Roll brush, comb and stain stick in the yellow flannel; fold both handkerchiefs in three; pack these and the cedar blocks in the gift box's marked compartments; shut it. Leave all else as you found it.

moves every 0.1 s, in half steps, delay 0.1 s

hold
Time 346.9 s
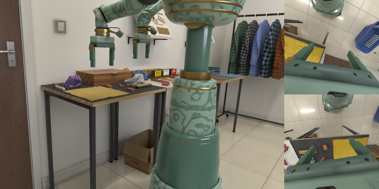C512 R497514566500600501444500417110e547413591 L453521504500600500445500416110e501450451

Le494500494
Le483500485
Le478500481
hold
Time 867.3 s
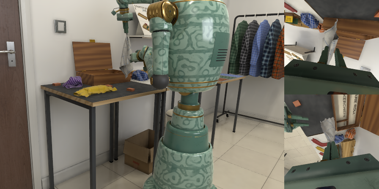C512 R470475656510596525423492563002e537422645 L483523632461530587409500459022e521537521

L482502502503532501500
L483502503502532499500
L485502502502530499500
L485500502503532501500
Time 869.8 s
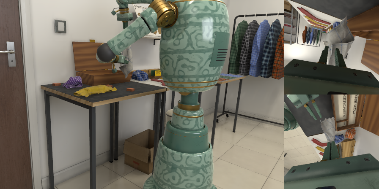C512 R470475656510596525423492563002e537422645 L472526641549524584413500550022e456506524

L514508519
L514506519
L512504516
L510504515
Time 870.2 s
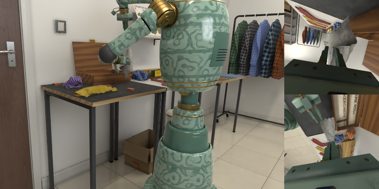C512 R470475656510596525423492563002e537422645 L475528645549524584413501550022e457508528

L507504512
L504502507
L504500502
L503498501
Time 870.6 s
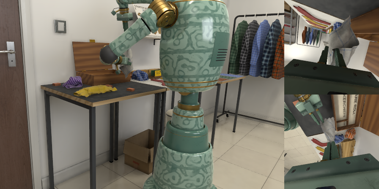C512 R470475656510596525423492563002e537422645 L476529648549524584413500550022e458509530

hold
hold
L500500500500500500497
hold
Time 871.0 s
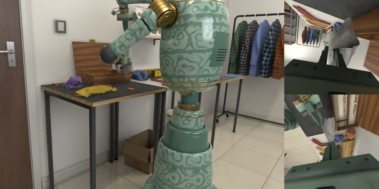C512 R470475656510596525423492563002e537422645 L477529648549524584413500550022e458509530

L502498499500500500497
hold
L500498500500500500497
L500500500
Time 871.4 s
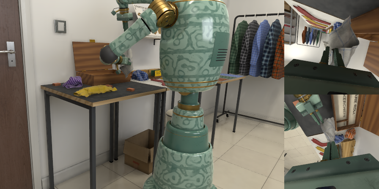C512 R470475656510596525423492563002e537422645 L477529648549524584413501550013e458509530

L502500499500500500497
hold
L502498499500500500497
L500498500
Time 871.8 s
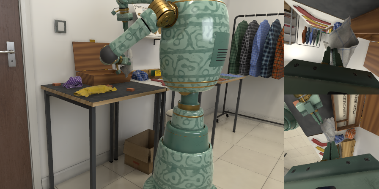C512 R470475656510596525423492563002e537422645 L477529648549524584413501550003e458509530

L500500500501500502497
hold
hold
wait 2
L500498500500500500508
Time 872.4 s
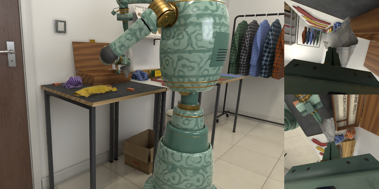C512 R470475656510596525423492563002e537422645 L477529648548524584413500550002e458509530

hold
hold
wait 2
L502498499500500500504
hold
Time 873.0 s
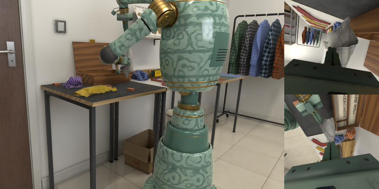C512 R470475656510596525423492563002e537422645 L477529648548524584413500550002e458509530

hold
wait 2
R505502504498496501500 L499496498493502504500
R510508508495492503500 L496490498488504507500
R517512513493488504500 L493484497481504512500
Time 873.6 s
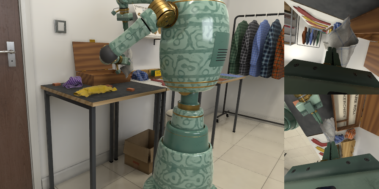C512 R470476657510596524422492562002e537422646 L477528648549526583414500550002e457507531

R520514516490482506500 L491480494477504517500
R521516518488482507500e537494543 L490478492476506518500e459424517
R522518517489482505500 L490478492475506516500
R522516517489482505500 L489478493473506517500
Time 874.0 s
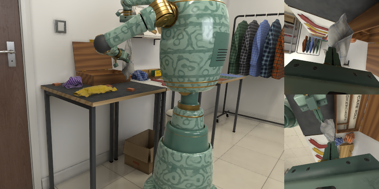C512 R474479660503598519416493553002e544420655 L475524647547544576415499553002e448494533

R521518518490482506500 L489478493474506519500
R521518518490482506500 L489476493476506518500
R521518515490482506500 L487476491476506518500
R521520515490482506500 L487478491474506519500
